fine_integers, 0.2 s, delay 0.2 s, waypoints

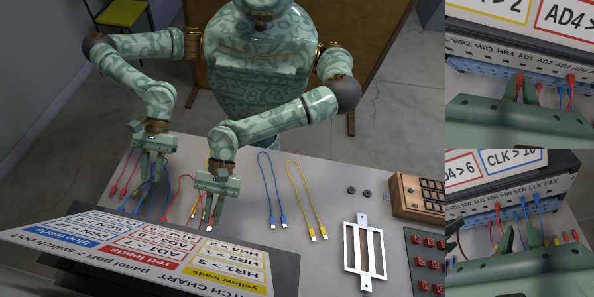R 618 -209 190, 76 0 -65, -1 -100 -1, 27. L 687 -23 161, 77 -1 -64, -2 -100 0, 14. Base. Camera 901 67 805, -55 -14 -82, -22 97 -2
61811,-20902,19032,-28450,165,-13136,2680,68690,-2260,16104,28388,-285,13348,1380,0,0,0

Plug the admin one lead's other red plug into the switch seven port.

61798,-20932,19031,-28498,337,-13056,2680,70053,-2580,15809,28378,-283,13357,0,-2,45,-4
